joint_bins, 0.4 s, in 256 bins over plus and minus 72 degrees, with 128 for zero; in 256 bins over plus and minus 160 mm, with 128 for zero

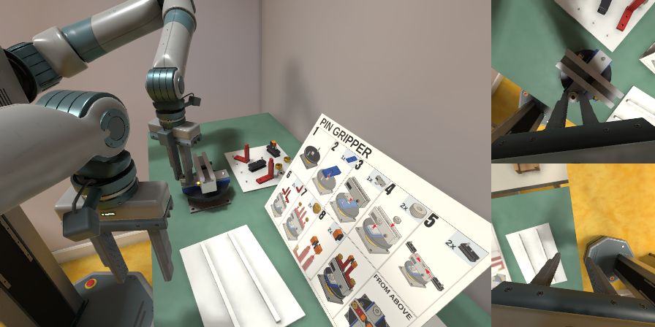R joints 105 48 -102 126 -82 84 -17, 486 -218 148, 0 1 -100, -100 -5 0, 64. L joints 113 29 -122 127 95 -62 158, 465 121 91, 0 0 -100, 91 -41 0, 26. Torso joints 673. Base. Camera 666 -472 519, -4 84 -55, 100 2 -3

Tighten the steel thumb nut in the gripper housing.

128 128 128 128 128 128 128 127 127 129 130 128 127 126 76 0 127 128 128 128
